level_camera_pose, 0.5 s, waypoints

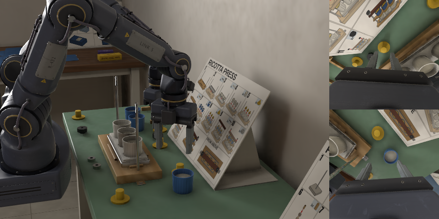R 23 523 1231, 0 100 0, 91 0 -41, 74. L -18 564 1514, 0 100 0, -55 0 -83, 35. Base. Camera 645, 0 32 95, 100 0 0
R506631558500600500591500459074 L496641629500600500445500417035 B500500500

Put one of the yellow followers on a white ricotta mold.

L496646629500600500444500417035
